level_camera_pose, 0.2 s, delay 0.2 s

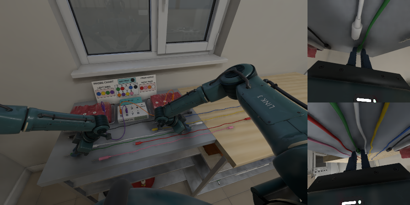R 186 496 394, 73 65 18, -24 1 97, 14. L -356 497 258, -69 70 -18, 25 -1 -97, 14. Base. Head -14 39. Camera 515, 0 63 78, 100 0 0
R546624349573565518476501597014 L411624314431570482525499403014 B500500500 E500500

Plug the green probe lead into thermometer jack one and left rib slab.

R547625349573566518476501597014 L411626314431570482525499403014
